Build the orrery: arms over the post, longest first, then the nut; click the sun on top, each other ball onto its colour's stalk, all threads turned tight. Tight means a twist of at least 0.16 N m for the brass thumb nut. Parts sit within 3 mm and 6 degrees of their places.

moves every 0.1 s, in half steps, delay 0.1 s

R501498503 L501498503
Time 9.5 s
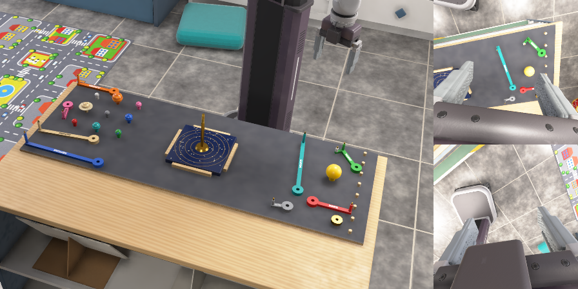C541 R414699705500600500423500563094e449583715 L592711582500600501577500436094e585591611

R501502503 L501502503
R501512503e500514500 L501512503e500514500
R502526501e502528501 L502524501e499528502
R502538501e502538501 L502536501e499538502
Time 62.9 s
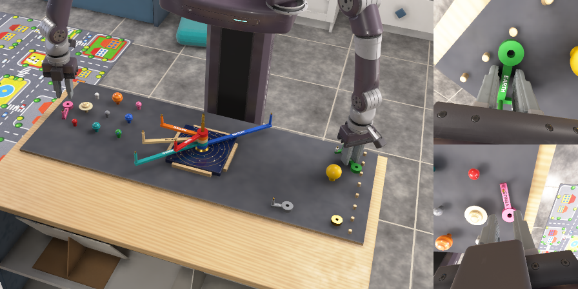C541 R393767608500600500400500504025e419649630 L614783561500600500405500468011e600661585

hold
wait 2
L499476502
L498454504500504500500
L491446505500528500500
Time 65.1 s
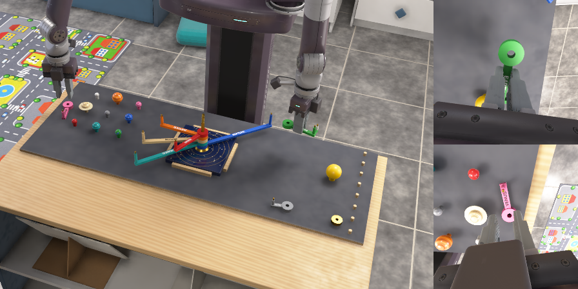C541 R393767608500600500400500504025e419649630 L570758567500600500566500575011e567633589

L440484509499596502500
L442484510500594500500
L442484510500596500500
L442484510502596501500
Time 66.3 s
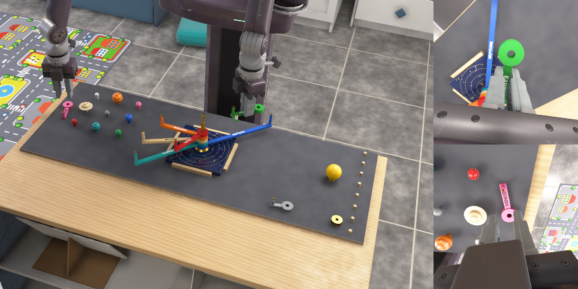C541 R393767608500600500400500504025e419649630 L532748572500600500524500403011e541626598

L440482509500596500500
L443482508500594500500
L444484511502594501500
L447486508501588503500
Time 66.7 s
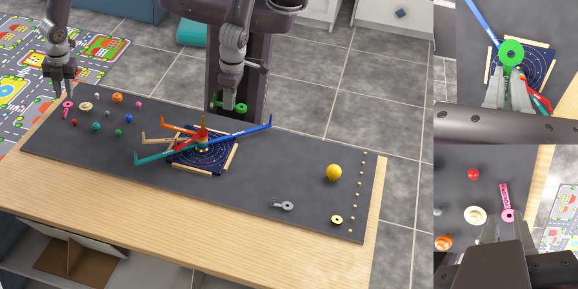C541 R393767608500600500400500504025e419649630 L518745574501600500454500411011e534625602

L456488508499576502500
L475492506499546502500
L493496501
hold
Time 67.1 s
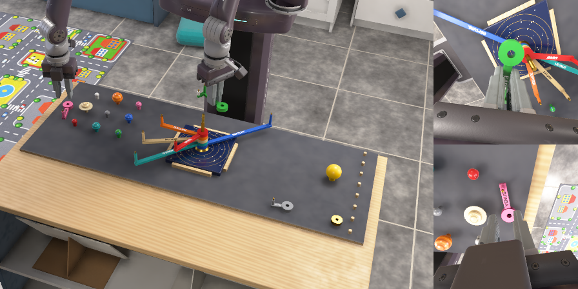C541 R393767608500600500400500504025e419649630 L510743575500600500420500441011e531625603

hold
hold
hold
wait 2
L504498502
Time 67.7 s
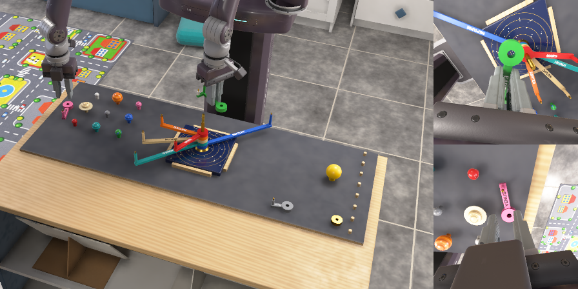C541 R393767608500600500400500504025e419649630 L510743575500600500420500440011e531625603

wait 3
R500516491 L477502498
R498538481500498500500 L452504495
R497552483 L445508494
R500554491500498500500 L452510495
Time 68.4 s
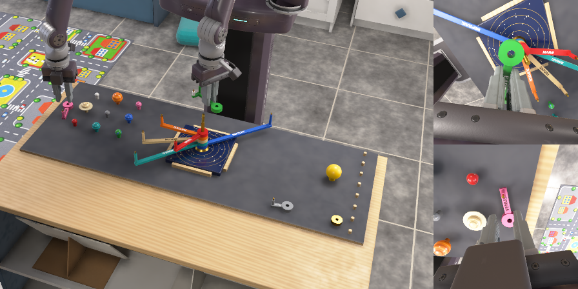C541 R392773605500600500400500503025e418656627 L504744574500600500420500440011e526628603

R503544499 L470514499
R504532502 L488520501
R504516502 L499530502
R502504501499500502475 L502538501
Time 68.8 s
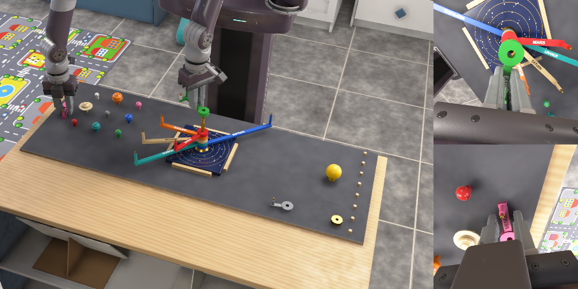C541 R392782604500600500400500502025e417664626 L498748573500600500420500440011e523632602

R502498501 L504546502500500500500
L502548501
L502548501
L502544501
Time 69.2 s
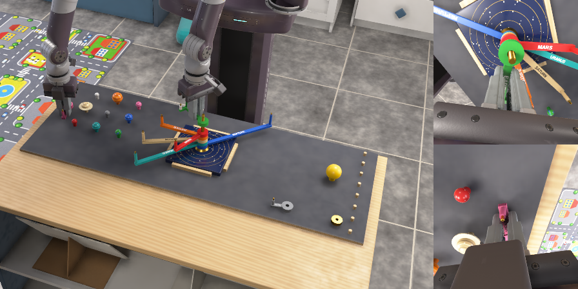C541 R392782604500600500400500502011e417663626 L498758573500600500420500440011e520641598

L502526501
hold
hold
hold
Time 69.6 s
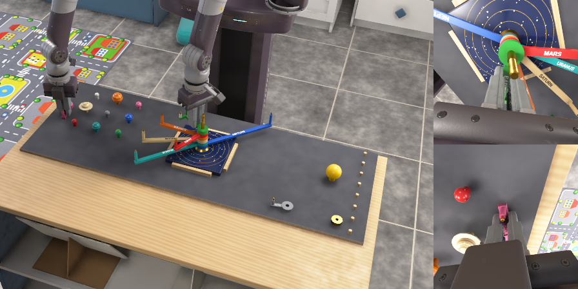C541 R392782604500600500400500502011e417663626 L498763573500600500420500440011e519643598

hold
R502476501 L504500502500500500511
R504452500 L504494502
R513442495 L504474502
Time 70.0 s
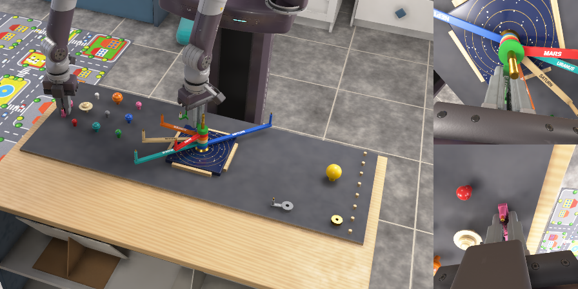C541 R392778604500600500400500502011e418659627 L498763573500600500420500440022e519643598

R530442488 L502450501
R556446476 L502436501
R580454467 L504432500
R593460462 L511432492500494500500
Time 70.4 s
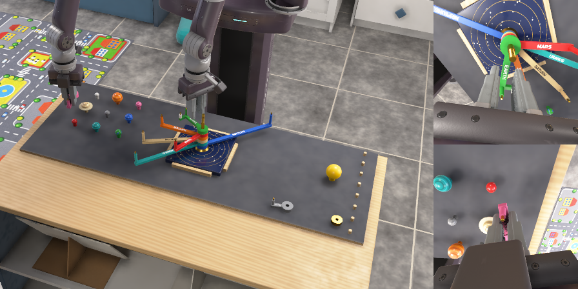C541 R403766599499600500400499502011e426648624 L498751573500600500420500440022e522634601

R598466458 L521436479500488500500
R599470459499502497500 L544462454502482501500
R599472459 L565490433502476501500
R598474458 L573512426501474498500
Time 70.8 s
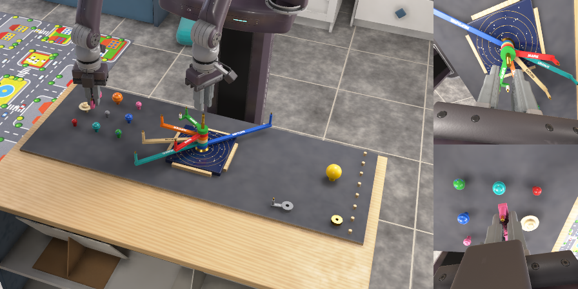C541 R424760590499600500400499503011e440640618 L507742564499600500428500430022e530629598

R599474459 L572524424499476497503
R599474459500502500500 L572532424498476499500
R598474458 L570534427498474499500
R598474458 L570536427498474499500
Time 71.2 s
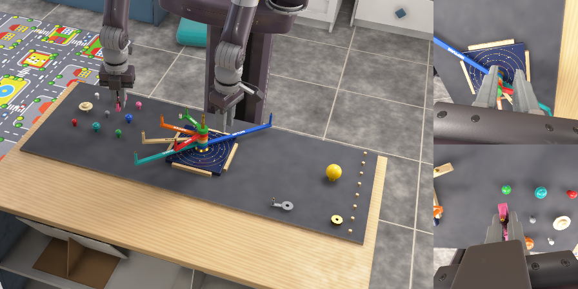C541 R445754581499600500400499504011e455636614 L522749548500600501443501418025e538636587

R598474456 L571538425498474499500
R598474456 L571538425498474499500
R598474456499502497500 L570538427498474499500
R599474459 L570538427498474499500
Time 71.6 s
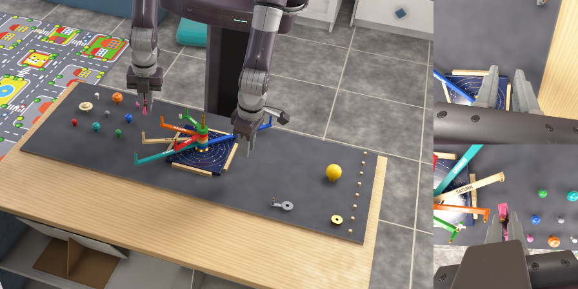C541 R466749572499600500400499505011e470634611 L537757532500600501460501408025e547648577

R597476460 L568538428496474498500
R598474458 L568538426496474498500
R594476461 L567536430498476499500
R577480468 L554530444498480499500
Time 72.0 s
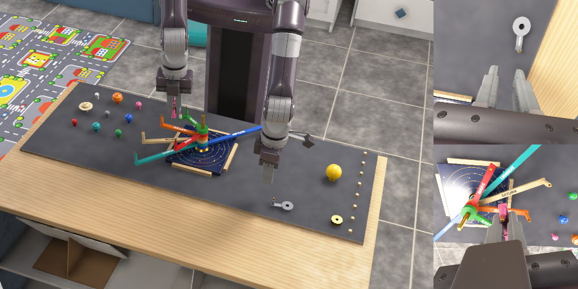C541 R487744563499600500400499505011e482635610 L552765516500600501477501403025e556664570

R556484476 L539522459498486499500
R528492489501502498500 L518510480496492498500
L504502495
hold
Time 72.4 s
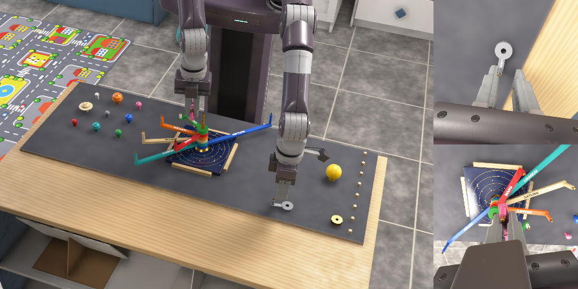C541 R495742559500600500400500506011e486637609 L557768510500600500484500401025e559672569

hold
hold
hold
hold
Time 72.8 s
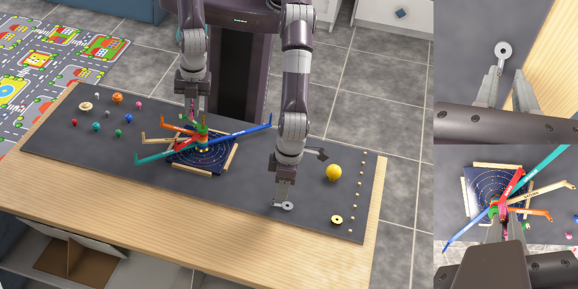C541 R495742559500600500400500506011e486637609 L557768510500600500484500401025e559672569

hold
R496498505 L496496505
hold
hold
hold
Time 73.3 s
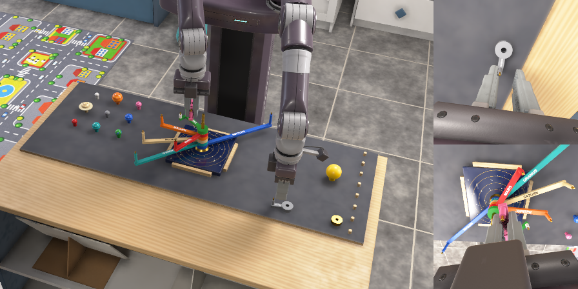C541 R494742560500600500400500506011e486636609 L557768511500600500484500401025e559671569

R521504492 L491518509
R541508484 L486538515
R536514484 L489552515
R522520491 L494552508
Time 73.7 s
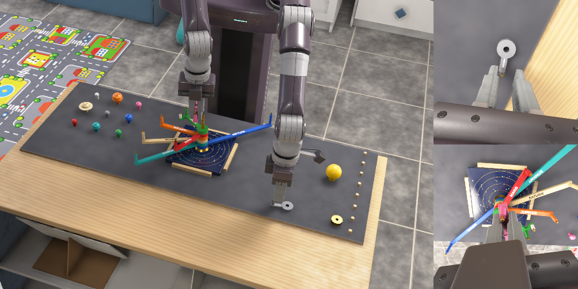C541 R500743557500600501400500506011e489640608 L555774512500600500484500401025e558676569

R510526498 L497546505
R501528503 L499530502
R498536504 L498516504
R498544504 L499502502499500502475
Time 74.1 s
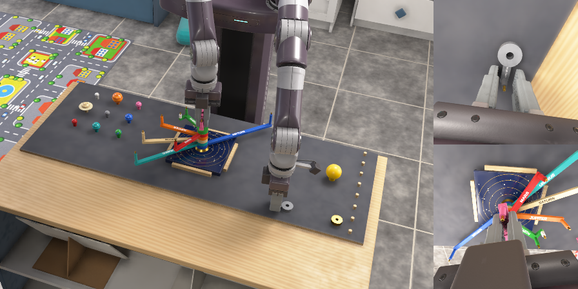C541 R502750556500600500400500506011e490646606 L555783513500600500484500401025e558684569

R499546502 L499498502
R499540502
R498524504
R498506504
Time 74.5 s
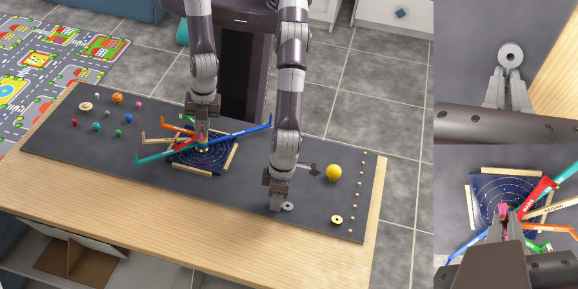C541 R502759556500600500400500506011e491652604 L555783513500600500484500401011e558685569

hold
hold
hold
R498500504499500502511 L500476504
R498496504 L497454505
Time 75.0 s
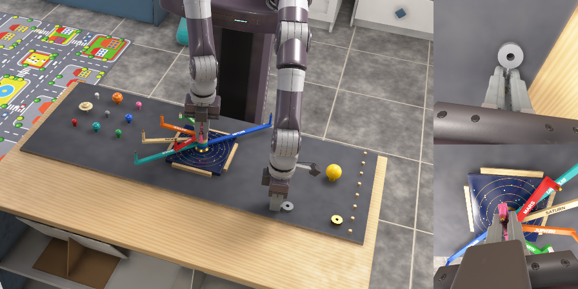C541 R502759556500600500400500506012e491652604 L555783513500600500484500401011e558682569

R499472502 L491442509500498500500
R497448501 L481440517501494498500
R490434506 L461440535501488498500
R480430515 L440444551502484501500
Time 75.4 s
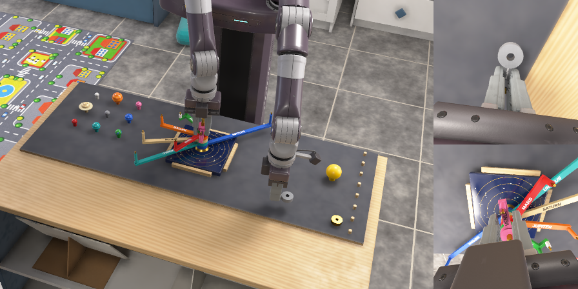C541 R502752557499600500400499506022e490645606 L552771515500600500488500401011e555667570

R457436530 L429446561502484501500
R432448545 L425452564502484501500
R419462554 L423456563502482501500
R414474559 L422458565502482501500
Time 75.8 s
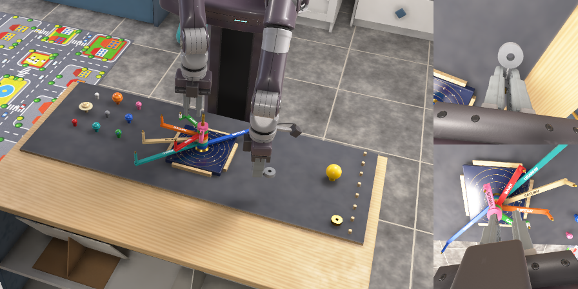C541 R491740563500600499400500506022e482631613 L537761527500600499500499400011e546651576

R413482558 L422460565502482501500
R413488558 L422462565502482501500
R413490558 L423462563502484501500
R413490558 L423462563500484500500
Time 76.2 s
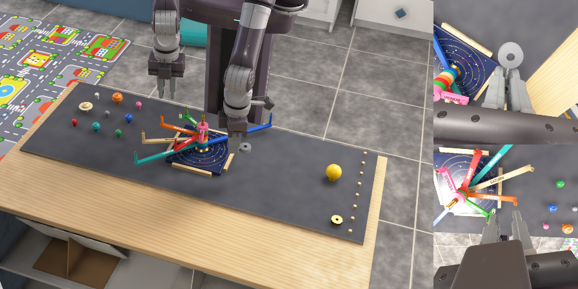C541 R472737576500600499400500506022e471623619 L520753541500600500513500401011e536641585

R412492560 L422462565502482501500
R412492560 L428464563502484501500
R412492560500500500500 L440470551502486501500
R413492558 L458478537502490501500
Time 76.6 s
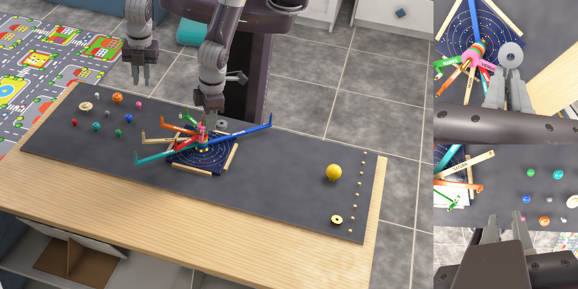C541 R453735588500600499400500506022e460619626 L505745553500600500525499403011e528634594

R412492555 L477488520
R413490556 L492496507
R415490557
R413492558 L502498501
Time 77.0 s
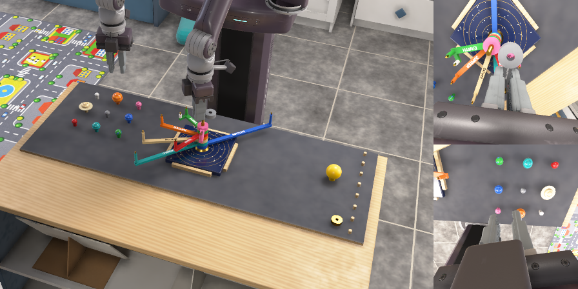C541 R434733600501600499400501506022e450617634 L500743557500600500528500404011e527633595

R413492558
R418492556
R432492545
R451494532
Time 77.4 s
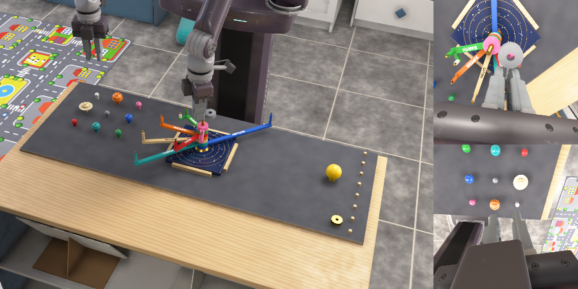C541 R416732612501600499400501506022e440616641 L500743557500600500528500404011e527633595

R475496519
R492498507
hold
hold
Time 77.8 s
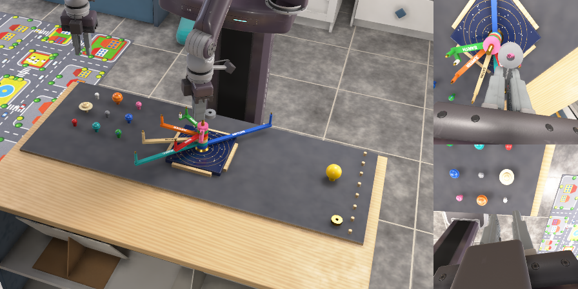C541 R411731615500600500400500506022e439616642 L500743557500600500528500404011e527633595

hold
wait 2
R504498500 L504498500
hold
hold
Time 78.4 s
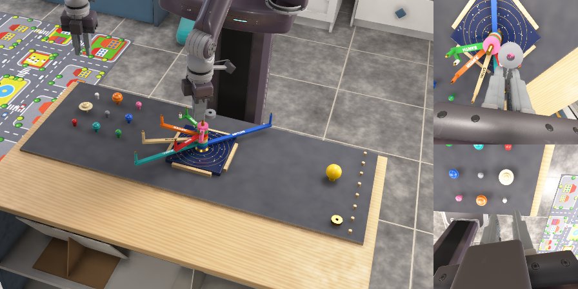C541 R411731615500600500400500506022e439616642 L500743557500600500528500404011e527633595

hold
L491502520
L477508538
L477512535
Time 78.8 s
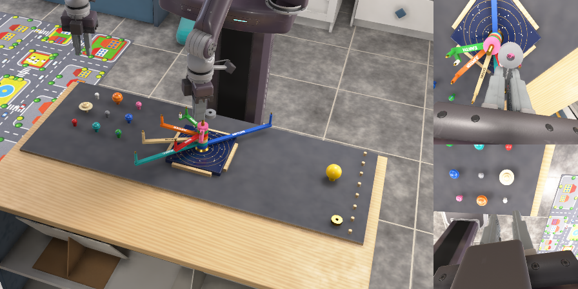C541 R411731615500600500400500506022e439616642 L499744559500600500528500404011e525633597

L483514525
L493520514
L500524504
L502532501
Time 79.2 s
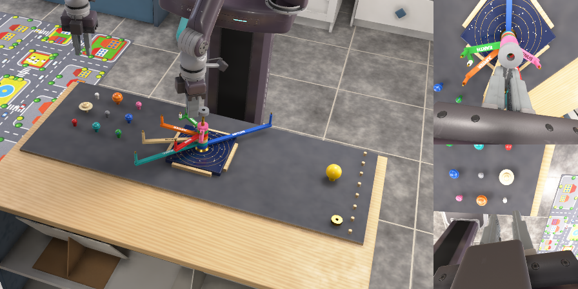C541 R411731615500600500400500506022e439616642 L495748564500600500528500404011e523636597

L502538501
L502538501
L502534501
L502520501
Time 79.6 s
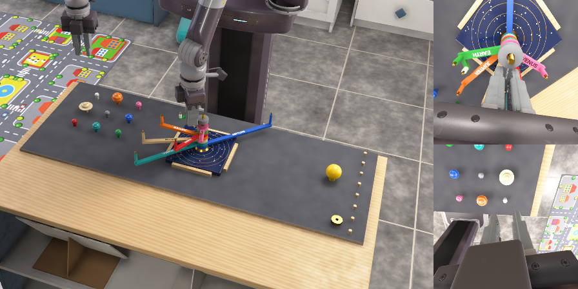C541 R411731615500600500400500506022e439616642 L495756563500600500528500404011e521642595

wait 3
L502500501
hold
hold
R479516497500500500503 L502500501499500502511
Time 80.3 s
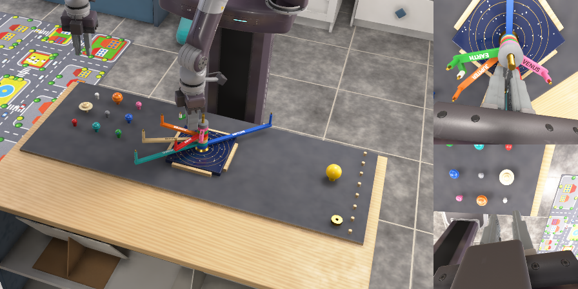C541 R411731615500600500400500506022e439616642 L495758564500600500528500404011e521643595

R452536493500500500504 L502496501
R433554492 L502474501
R426562492 L502450501500496500500
R428568492 L512436494500478500500
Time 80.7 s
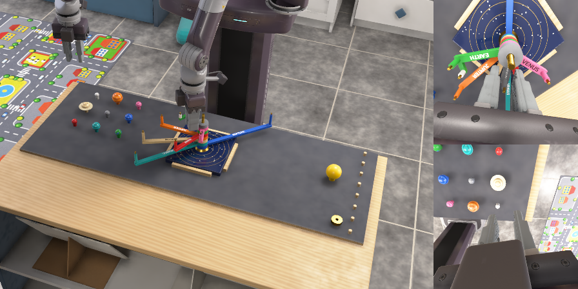C541 R400740613501600500400501506026e428627638 L495754563500600500529500404022e522639596

R433574492499500502505 L526436483500458500504
R442580492 L549458463500436500500
R454582494 L569484444502420501503
R470572497 L580506434502412501500
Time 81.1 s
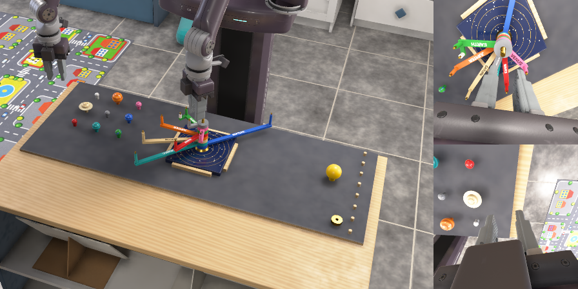C541 R386757611501600500400501506031e417645635 L503744558500600500562500421029e530633594

R487552498 L582518435501410498500
R497528501 L581524437499410497500
L580528439498412499505
L580530439497410501500
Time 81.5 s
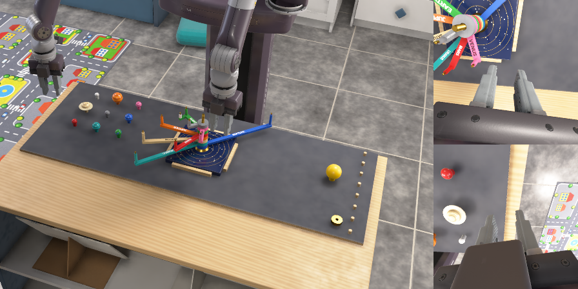C541 R383767611501600500400501506031e415652634 L520748544500600501597500477034e539639585

L578530438500412500500
L579532436500410500500
L578532435498410499505
L579532436498410499500
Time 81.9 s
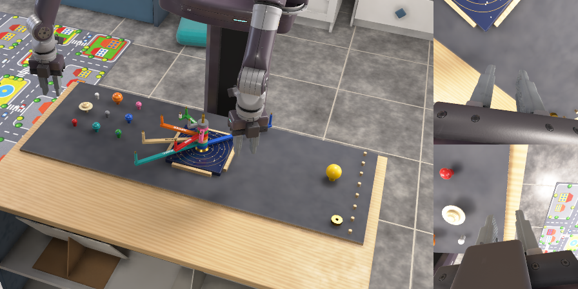C541 R383767611500600500400500506031e415652634 L536755530500600501590500543039e549649577

L578534438498412499500
L576536439498414499500
L572538441498416499503
L557538454498430499500
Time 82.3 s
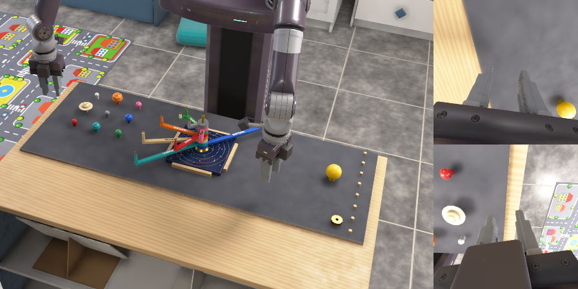C541 R383767611500600500400500506031e415652634 L553762517500600501545499589042e558664570

L536532471496450498500
L518518486496472498500
hold
hold
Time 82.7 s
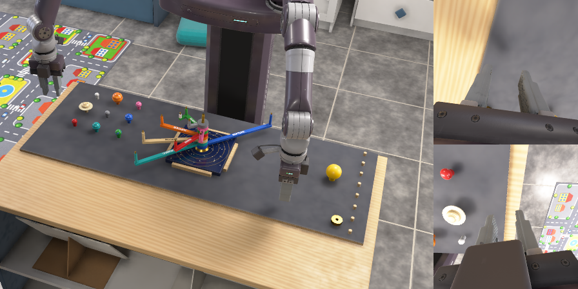C541 R383767611500600500400500506031e415652634 L560768511500600500515500599042e561671569

hold
hold
B500501500
B500508500
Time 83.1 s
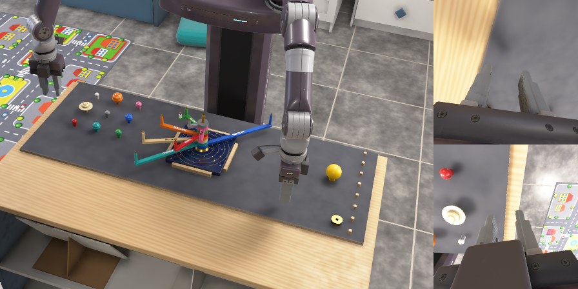C541 R383767611500600500400500506031e415652634 L560768511500600500515500599042e561671569

B500521500
B499535499
B499548499
L509502500 B499555499
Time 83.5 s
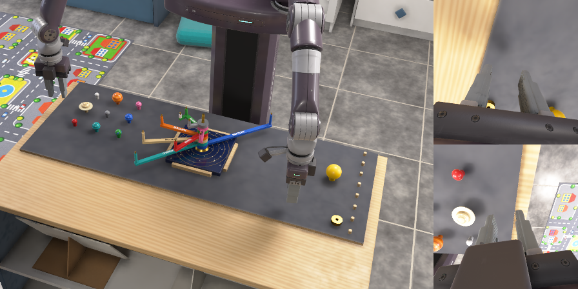C541 R393767608501600500400501506031e428652630 L569768508501600500515500599042e574671565

B499558499
B499556499
B499551499
B499541500
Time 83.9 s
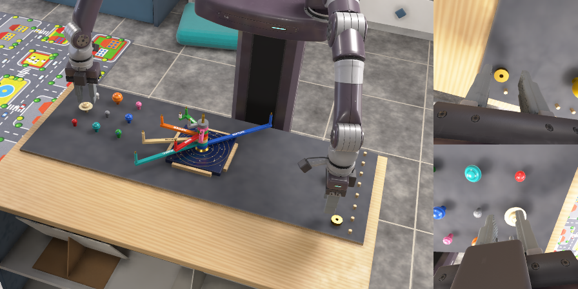C541 R417767601500600500400500507031e451652623 L593768500500600500516500599042e597671557

B500529500
B500513500
hold
hold
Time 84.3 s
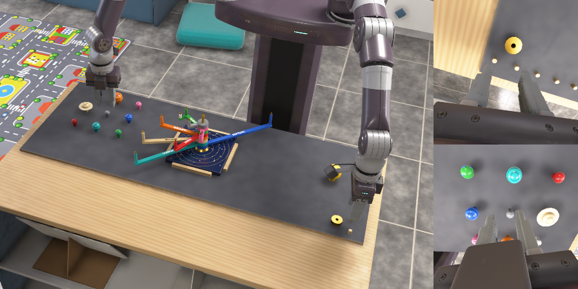C541 R427766597500600500400500507031e458652621 L603769497500600500516500599042e604671555

hold
R504496500
hold
hold
